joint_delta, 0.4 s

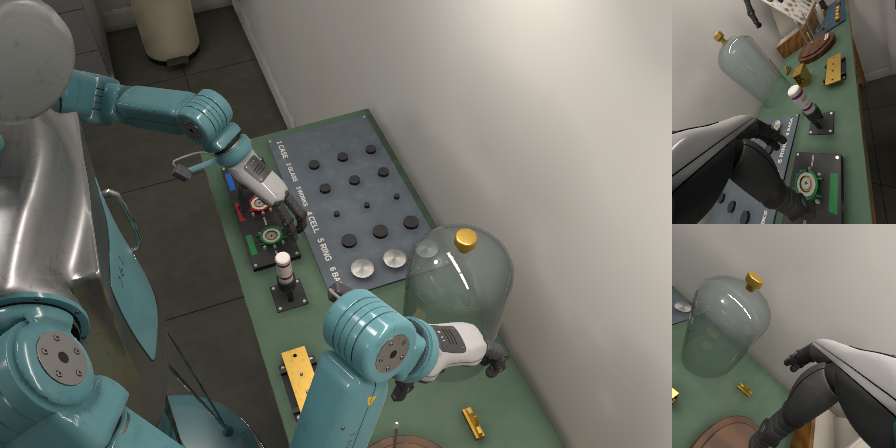R joints 36 32 -7 125 32 -109 25, 478 -284 218, 0 0 -100, 100 0 0, 96, tips 15 -12 123, 21 106 124, 4 106 125. L joints 15 45 -32 133 41 -71 7, 362 155 69, 0 0 -100, -70 72 0, 88, tips 15 4 124, 24 -99 126, 6 -98 125. Torso joints 324. Base. Camera 261 -584 955, 18 61 -77, 94 -33 -4

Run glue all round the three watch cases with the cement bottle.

L596448484556516367569463t500478500i500518500m500519500
